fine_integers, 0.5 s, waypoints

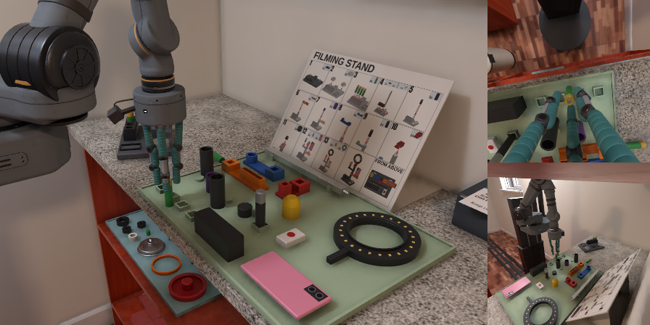R 341 -31 951, 0 0 -100, -52 85 0, 30. Camera -2 -810 1386, 52 74 -43, 82 -57 -1
34124,-3086,95112,8507,-30196,30,3001

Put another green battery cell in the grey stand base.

34234,-2988,94411,8530,-30238,-43,3003
